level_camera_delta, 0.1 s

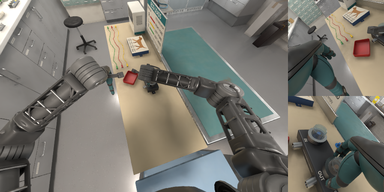R 56 560 408, -2 100 1, 59 0 81, 62, tips 15 8 124, 24 85 125, 6 85 125, -10 40 66. L -171 411 290, 0 100 0, 29 0 -96, 96, tips 15 12 123, 21 -106 124, 4 -106 125, -13 -107 122. Camera 624, 0 89 46, 100 0 0

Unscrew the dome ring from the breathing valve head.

R500501498499535499490t500505500i499495500m500495500r500500500 L500500500
